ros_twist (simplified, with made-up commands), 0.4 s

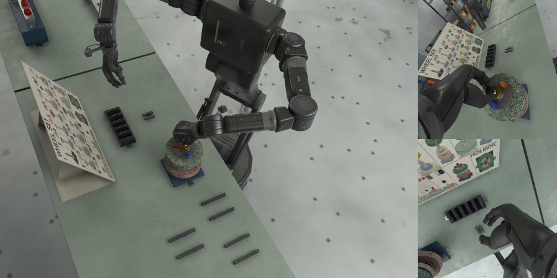R 392 -317 1045, 8 76 -65, 0 -65 -76, 30, tips 15 24 125, 24 69 125, 6 70 125, -10 40 66, -21 39 59. L 484 67 1064, 0 0 -100, 0 100 0, 14, tips 15 -32 124, 24 -61 126, 7 -62 125, -10 -43 56, -22 -42 51. Base. Camera 1213 455 2294, -53 -21 -82, -52 85 11

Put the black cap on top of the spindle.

right_twist: {linear: {x: 0.000, y: 0.000, z: 0.000}, angular: {x: 0.00, y: 0.00, z: 0.00}}
right_gripper: {position: 0.030}
right_thumb: {thumb_x: 0.000, thumb_y: 0.000, thumb_z: 0.000}
right_index: {index_x: 0.000, index_y: 0.000, index_z: 0.000}
right_middle: {middle_x: 0.000, middle_y: 0.000, middle_z: 0.000}
right_ring: {ring_x: 0.000, ring_y: 0.000, ring_z: 0.000}
right_little: {little_x: 0.000, little_y: 0.000, little_z: 0.000}
left_twist: {linear: {x: -0.002, y: 0.000, z: -0.017}, angular: {x: 0.01, y: 0.03, z: 0.00}}
left_gripper: {position: 0.000}
left_thumb: {thumb_x: 0.000, thumb_y: 0.000, thumb_z: 0.000}
left_index: {index_x: 0.000, index_y: 0.000, index_z: 0.000}
left_middle: {middle_x: 0.000, middle_y: 0.000, middle_z: 0.000}
left_ring: {ring_x: 0.000, ring_y: 0.000, ring_z: 0.000}
left_little: {little_x: 0.000, little_y: 0.000, little_z: 0.000}
cmd_vel: {linear: {x: 0.000, y: 0.000}, angular: {z: 0.000}}
